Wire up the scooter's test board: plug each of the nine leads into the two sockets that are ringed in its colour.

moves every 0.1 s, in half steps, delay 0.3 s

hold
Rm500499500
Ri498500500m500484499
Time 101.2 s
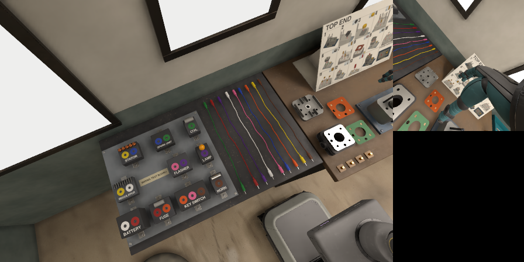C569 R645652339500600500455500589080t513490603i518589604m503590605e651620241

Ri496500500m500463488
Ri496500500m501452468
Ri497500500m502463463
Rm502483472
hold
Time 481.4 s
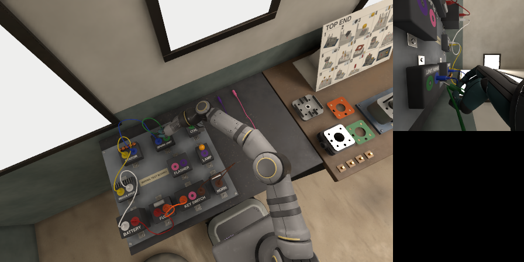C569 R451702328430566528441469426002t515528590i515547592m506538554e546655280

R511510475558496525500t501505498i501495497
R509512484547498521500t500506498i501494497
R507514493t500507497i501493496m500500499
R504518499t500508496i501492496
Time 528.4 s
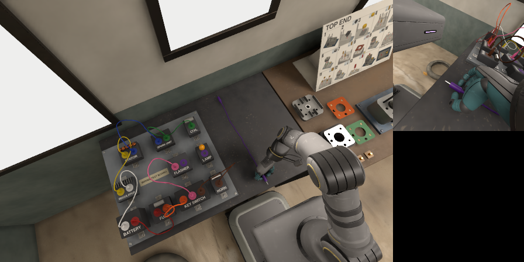C569 R557727283516593466410500457009t515524590i515555591m506537562e567618272

hold
hold
Ri501496500
Rt500502500i501496500
Rt499498500i500499500
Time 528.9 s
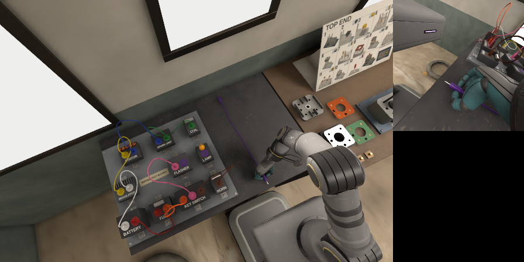C569 R557727283516593466410500457005t515527590i515551591m506537562e567618272

Rt500500499i500498499m500500499
Rt500504498i500496497m500500497
Rt501507497i501494496
Rt501505498i501496498m500500497
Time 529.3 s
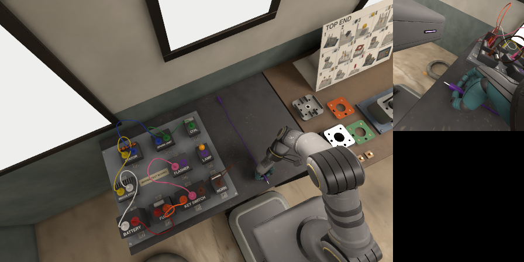C569 R557727283516593466410500457003t515527590i516549591m506537562e567618271

R500496500t500504499i500497499m500500497
R500492500t500502500i500498500
R502478500m500500497
R502462500502500502500
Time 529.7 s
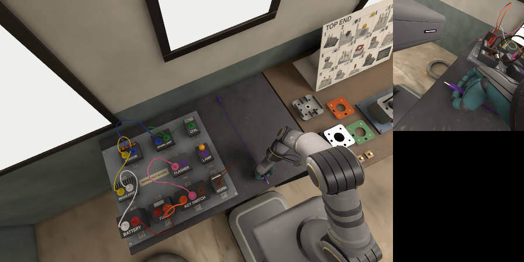C569 R557727283516593466410500457002t515528589i516548590m506537559e567618272

R502434500505498503500t500503499i500496499m500500497
R502402502509496506500
R504368499513496512500
R504340499517494515500t501505498i501496498
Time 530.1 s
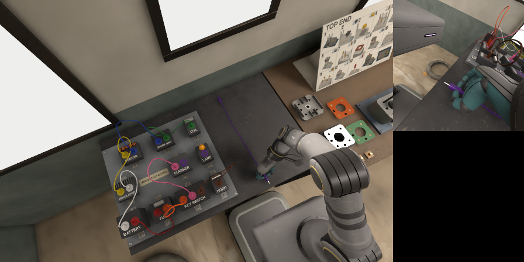C569 R557723283516593467410500457002t515528590i515549591m506537556e568617270

R505322497520494517500i501495498m500501499
R505312497522492516500t501506497i501494497
R505308497522492518500t501507497
R507308496522492518500t501508497i502493497
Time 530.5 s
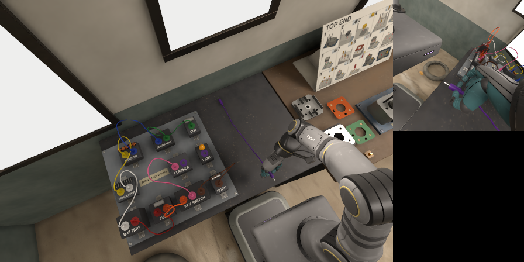C569 R557702284511596475411498455002t515528590i515548592m506537554e575605257

R508314498522492518500i502492496m500500499
R508328498520494517500
R506358499517494513500t501509496
R504394499
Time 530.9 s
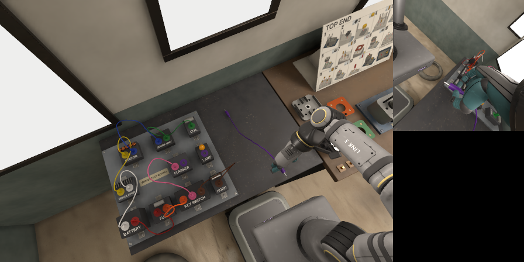C569 R557671283502599488413496451002t515528590i516548592m506538553e590597236

R500434500507496505500
R500466502503498504500
hold
hold
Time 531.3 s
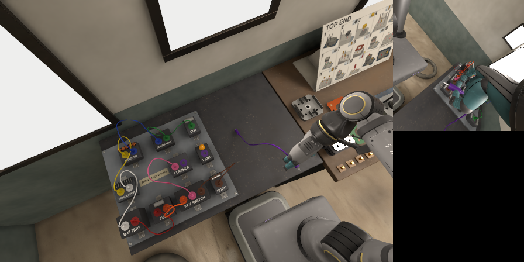C569 R558650283495600497415495448001t515529590i517547592m506538553e598597226

Rt501506498i499494497
Rt501504499i499496498
Rm500500501
hold
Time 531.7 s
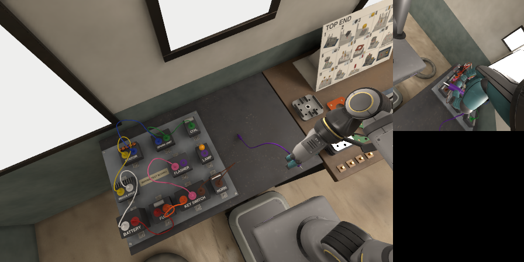C569 R558647283494600498415494447001t515529590i517547592m506538553e598597225

Rt501505498
R498500502
hold
hold
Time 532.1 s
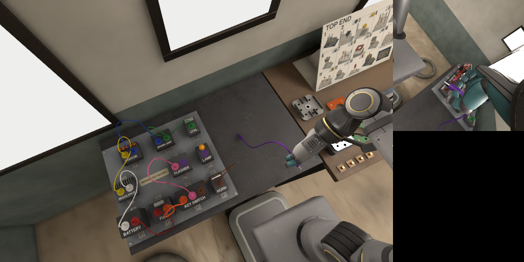C569 R558647283494600498415494447002t515528591i515547592m506538553e598597225

hold
hold
R495498515505496505500
R489498535512492510500
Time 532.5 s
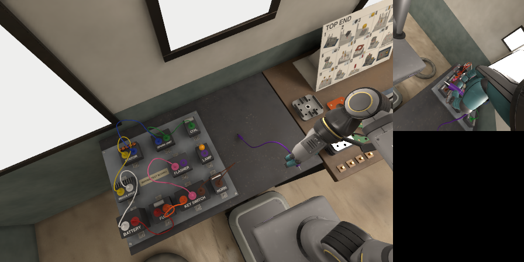C569 R558647283494600498415494447002t516528591i515547592m506538553e598597225

R475496568524482520500
R465496599536474528500
R455488625548464537500
R454478638556460544500t501506497
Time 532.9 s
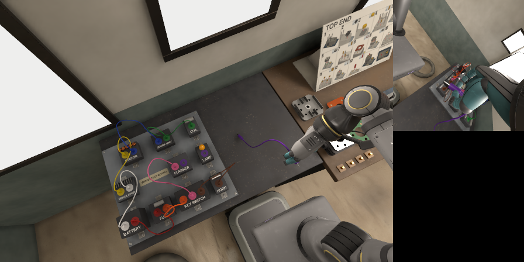C569 R556647286491600501417493445002t516528591i515547592m506538553e597597226

R457460631558458548500t501507497i501495497
R464442615556460546500i501494497
R472416585547468540500t501508496i501493496m500500499
R482394554537476533500t501509496i502492496
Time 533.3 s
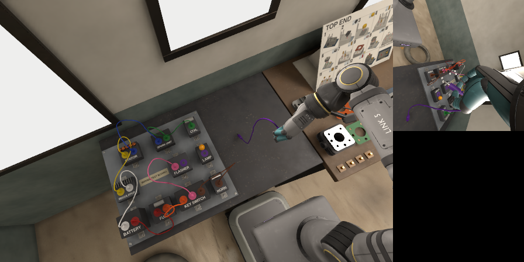C569 R549644306469593522431494428002t516528591i515548592m506538553e589597238

R492370520527486525500
R501356494518492521500
R507352472513498516500t501509496i500492495
R511362461509500515500
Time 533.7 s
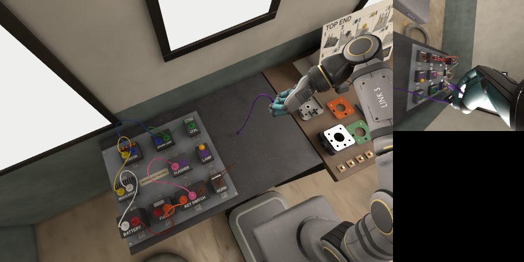C569 R543630320446576535445500416001t516529590i516547592m506538553e584600249

R511394455509500515500
R513438453509500515500
R513498453509498515500
R513554455507498515500
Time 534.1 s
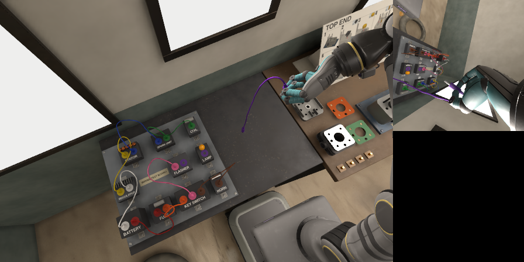C569 R544607316438568540447502415001t516529590i515547592m506538553e585600248

R514604456507498515500t501507496i502493496
R512636457507498513500t501508496
R503648465508498511500t501509496i502492496
R491646475506498509500
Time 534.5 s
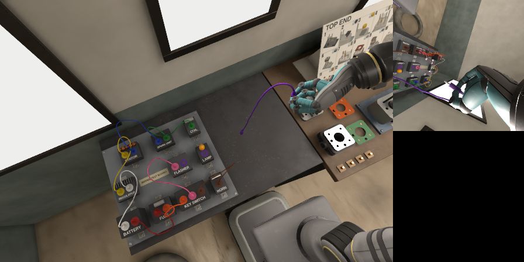C569 R546607309433560543447501415001t516529590i515547592m506538553e590597239

R469630496504496507500i500492495
R447616512500496508500
R424606527497494507500
R409604536497492507500
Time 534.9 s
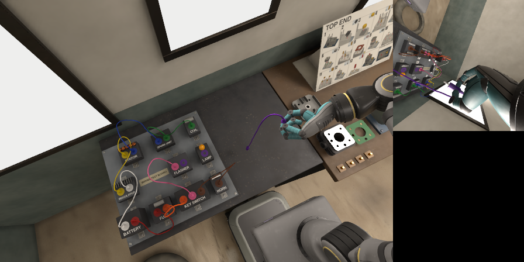C569 R546629303428553545448501415001t516529590i517547592m506538553e595597229

R398612541497492507500
R391620538497492507500
R385624527495492507500
R378624512495492507500
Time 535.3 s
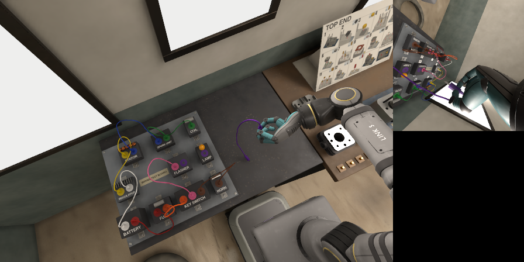C569 R533647307424551541451498413001t516529590i515547592m506538553e590597236

R370616493495494507500
R363608478495494507500
R361596466497492507500
R362588460497492507500
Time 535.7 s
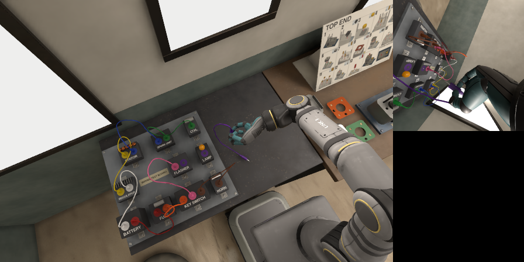C569 R514666311420549536456494410001t516529590i515547592m506538553e579602252

R369578457497492507500e428554529
R377570457495492507500
R393558462495494507500
R410548469497494507500
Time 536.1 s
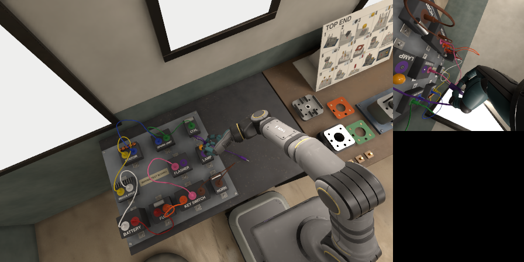C569 R492682306417546532460491409001t516529590i515547592m506538553e567610260

R434534476
R458522486499498504500
R478510492498498502500t500507497i501493497
Rt500505498i501496498
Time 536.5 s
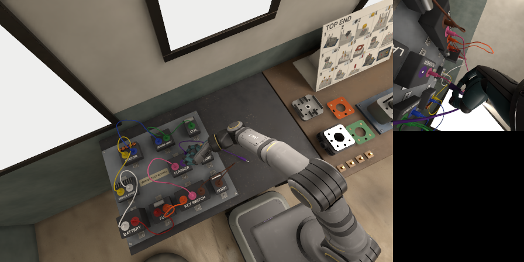C569 R475692300415544527464488407001t516529590i515547592m506538553e557618264

Rt500504498
Rm500500501
hold
hold
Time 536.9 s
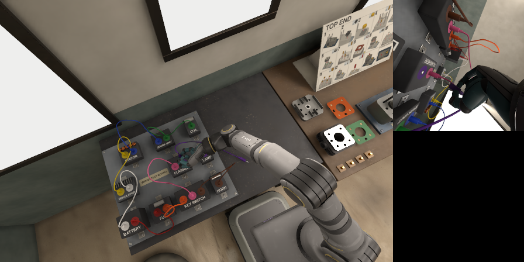C569 R471694298414543526465487407001t516529591i515548592m506538553e554622265

hold
hold
hold
R502498500
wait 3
R504514497509500506500
R505532495519502513500
R507552493526502517500
R507562493526502517500
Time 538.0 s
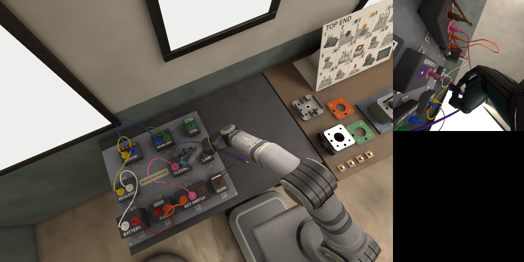C569 R471694298414543526465487407002t516528590i516548592m506538553e554622265

R505558493519502513500
R504546497
R504528499
R502516500502500502500
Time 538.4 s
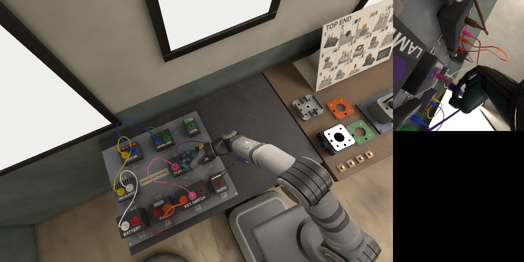C569 R471700297411533531465495406002t516528590i516548592m506538553e553625267

R502508500
hold
hold
hold
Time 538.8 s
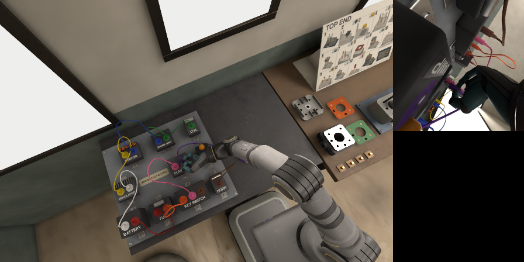C569 R472706297410529533465498406002t516528590i516548592m506538553e551628268

hold
hold
hold
R503502505t501507497i501493496m500499501
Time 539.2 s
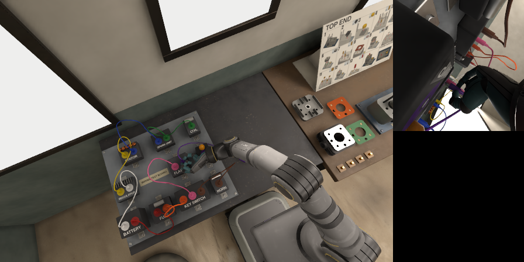C569 R472707297410529533465498406002t515528590i516548592m506538553e551629269

R504504507t501511494i502489493
R504508507t501513494i502488493
R504512507m500501499
R503516505t502515492i503486491
R503518505t502517490i503483488
R503520504t503519489i504481486
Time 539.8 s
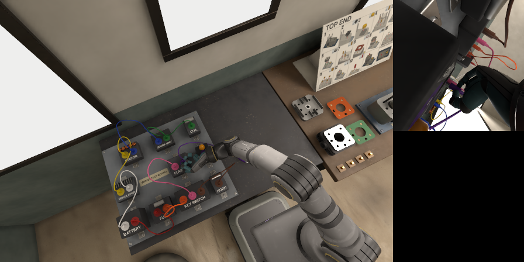C569 R472707297410529533465498406000t516529590i516547591m506537554e551629269

R503524504t504521487i505479484
R503526504t505522484i506477481
R505524505t505523483i506477480
R505520505
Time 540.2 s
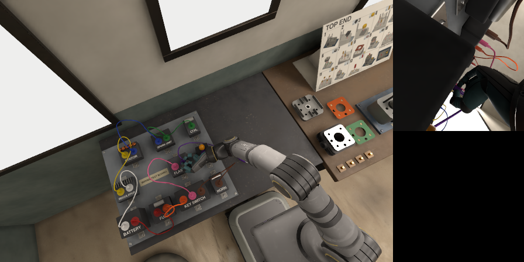C569 R472709297410528533465498406000t515530590i515548592m506538553e551631270

R505520505t505523483
hold
hold
hold
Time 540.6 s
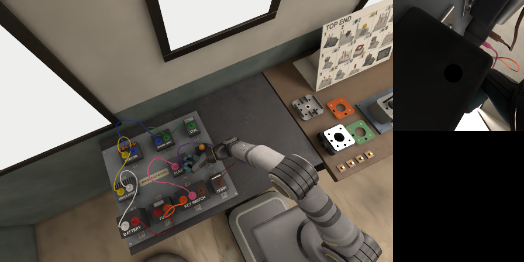C569 R472710297410528533465498406000t514531590i515548592m506538553e550632270

R502506500t505518488i505480486
R501496494t502507497i502492497
R501494494t500499500i500500501
Rt500499500i500501500
R503494495t500499499i499502499
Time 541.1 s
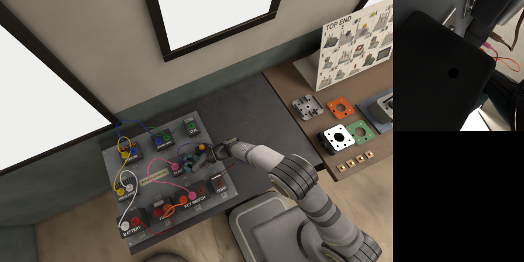C569 R472711297410528533465498406000t512531590i515548592m506538553e550632270

R507490495500500500500t500499499i499503499
R517478493499500496500t500496500i499506499m500500501
R527466491496500493500t501495500m500499504
R535448493493500483500t502496500i500503500m500498506
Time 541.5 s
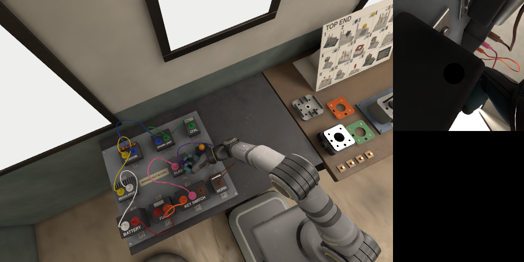C569 R472710297410529533465498406003t512528591i515550593m506538553e551631270

R542436498487498476500t502499500m500499506
R550436515481494465500m499500505
R558446535473490456500
R572466557467488447500m500500502
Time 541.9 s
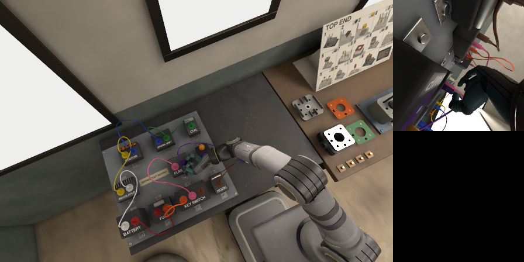C569 R475706295411533533465498406010t513523590i514555592m506537557e553625267

R588486572464488440500
R604498573462490432500m500500501
R616500569463492428500
R621500556464494423500
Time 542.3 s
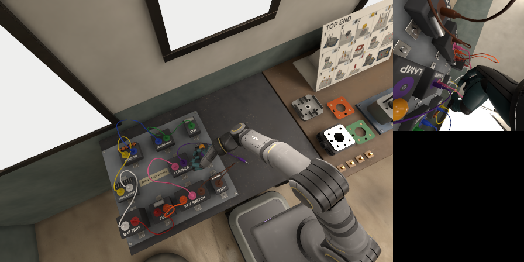C569 R484697299420555523468493405009t514524590i515555592m505537561e558618264

R620502541468496423500
R613510526472500420500
R605520514476502419500
R591540498478504419500
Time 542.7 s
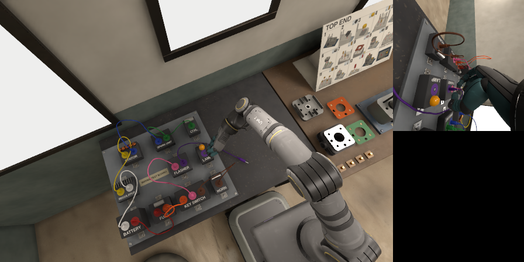C569 R502698309446584505469486406009t514524590i515555592m505537562e558623269

R577558487482506420500
R557572479485506423500
R542576475488506431500
R526566477491506447500
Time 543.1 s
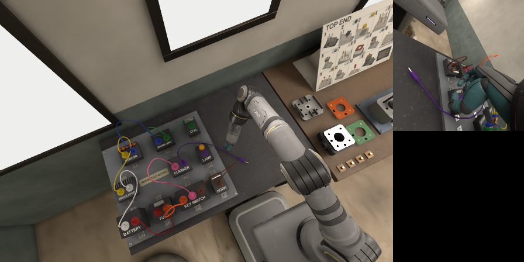C569 R521701312487599492463488408009t514524590i515555592m505537562e556629272

R517550482495504462500
R508530490498502480500
hold
hold
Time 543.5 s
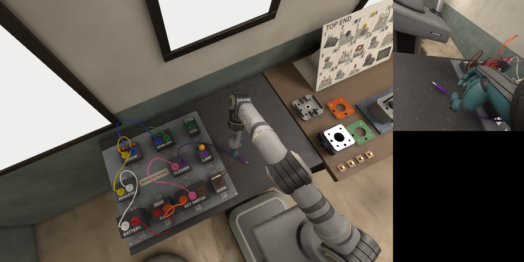C569 R530713308525595484456497410009t514524590i515555592m505537562e550638273

hold
hold
hold
hold
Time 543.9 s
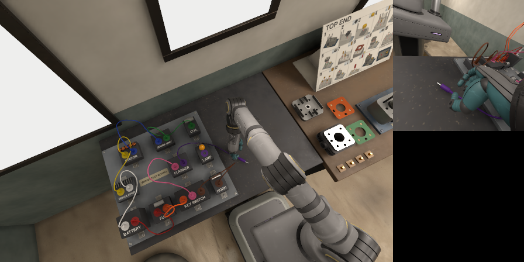C569 R531717307534593483455500411009t514524590i515555592m505537562e548641273

R507508493500502500500
R513518483500506500500
R519532474500508500500
R523540471500510500500
R520542478
R514538487
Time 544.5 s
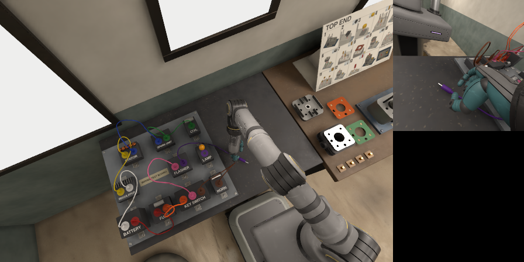C569 R532718305533593483454500411009t514524590i515555592m505537562e548640273

R507528495
R502520500
hold
hold
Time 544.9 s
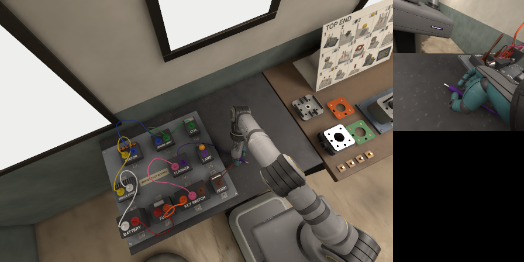C569 R535725302533593481451500413009t514524590i515555592m505537562e547640272

hold
Rt500502500i500497500
Rt500505500i500495500
hold
Ri501495500
Ri501495500
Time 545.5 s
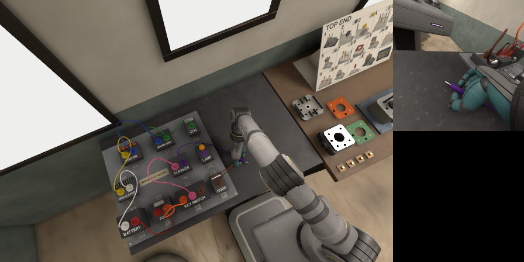C569 R535727302533593481451500413009t515524590i515555592m505537562e547641272

Rt500497500i500499500
Rt500500499i500498498m500500499
Rt500504498i500495497m500500497
R502498500t500507497i501494496
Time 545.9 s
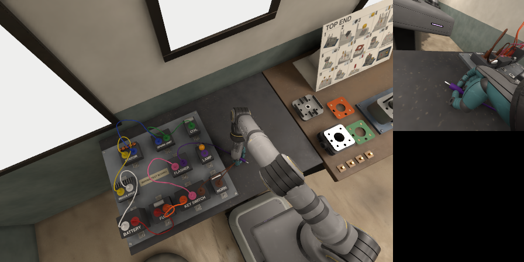C569 R535727302533593481451500413003t515528590i516549592m505537562e547641272

R502492500m500500497
R502482500t501505498i501496499m500500497
R502472500t500503499i500498500
R502464500m500500497
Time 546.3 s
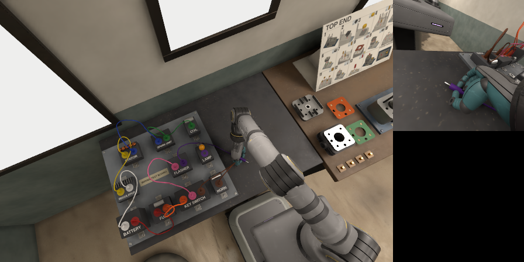C569 R535727302533593481451500413002t515528590i516548591m505537560e547641272

R500462500t500503499
R500462502m500500498
R500472502
Ri501496499m500501499
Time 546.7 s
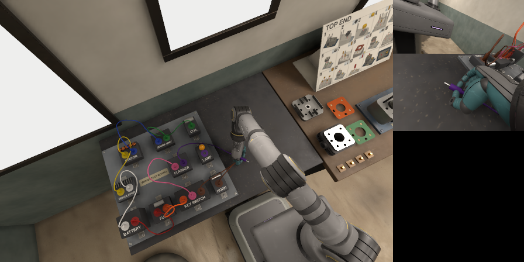C569 R535723302533593481451500413002t515528590i515548591m505537557e547639271

R502494500
hold
hold
hold
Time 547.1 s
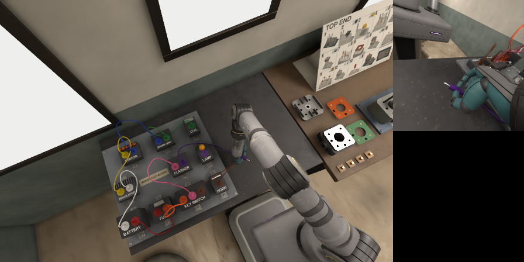C569 R535718302533593481451500413002t515528590i515548591m505537555e548636270

R500486502501500504500
R498470502500500510500
R496442503500500520500
R492414502500500533500
